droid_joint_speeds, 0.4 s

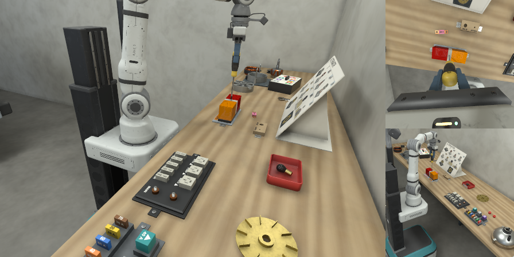R joints -35 0 97 0 83 20, 394 238 256, 0 0 -100, 26 -97 0, 31. Torso joints 367. Base. Camera 609 -700 423, -34 82 -46, 91 40 3

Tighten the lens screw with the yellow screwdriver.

[-0.01, 0.00, -0.01, -0.02, 0.01, -1.69, 1.00, 0.000, 0.000, 0.000, 0.000]
